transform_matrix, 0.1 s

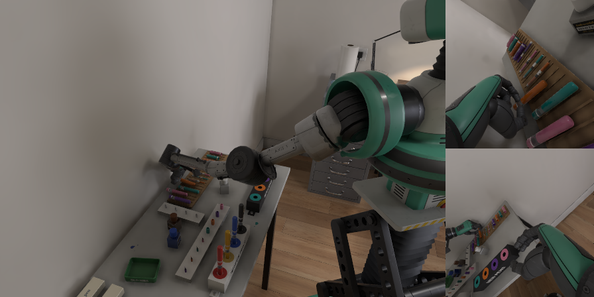R 472 106 104, -42 86 -30, 87 29 -40, 26, tips 15 27 124, 24 67 125, 6 68 125, -10 40 67, -21 39 60. L 511 571 14, 19 24 -95, -78 62 0, 1, tips 18 -34 106, 18 -57 108, 6 -44 64, -10 -41 57, -21 -40 52. Base. Camera -564 687 840, 81 -23 -54, -27 -96 0
right matrix: 0.256 0.869 -0.423 0.472 0.430 0.289 0.855 0.106 0.866 -0.401 -0.300 0.104; gripper: 0.026; thumb: 0.015 0.027 0.124; index: 0.024 0.067 0.125; middle: 0.006 0.068 0.125; ring: -0.010 0.040 0.067; little: -0.021 0.039 0.060
left matrix: -0.591 -0.783 0.193 0.511 -0.746 0.622 0.239 0.571 -0.308 -0.003 -0.951 0.014; gripper: 0.001; thumb: 0.018 -0.034 0.106; index: 0.018 -0.057 0.108; middle: 0.006 -0.044 0.064; ring: -0.010 -0.041 0.057; little: -0.021 -0.040 0.052
base: 0.000 0.000 0.000

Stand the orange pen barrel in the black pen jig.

right index: 0.023 0.067 0.125; little: -0.021 0.039 0.059
left matrix: -0.582 -0.780 0.230 0.507 -0.732 0.625 0.270 0.566 -0.354 -0.011 -0.935 0.040; gripper: 0.000; thumb: 0.019 -0.043 0.102; index: 0.021 -0.048 0.103; ring: -0.010 -0.042 0.057; little: -0.021 -0.041 0.052
